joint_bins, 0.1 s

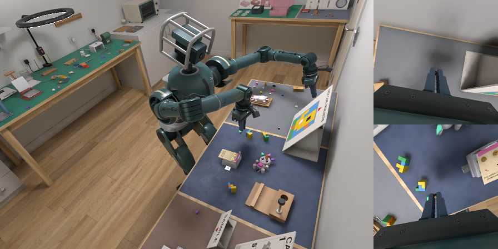R joints 119 12 -105 107 -65 74 -92, 352 15 86, 1 0 -100, 0 -100 0, 6. L joints 91 74 -79 91 81 -85 28, 511 469 91, 32 7 -94, 20 -98 -1, 6. Torso joints 247. Base. Camera 826 -714 859, -60 48 -64, 70 70 -13

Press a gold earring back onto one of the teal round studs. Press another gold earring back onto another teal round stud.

129 143 125 135 125 130 121 0 129 129 128 144 128 125 140 1 129 128 128 128
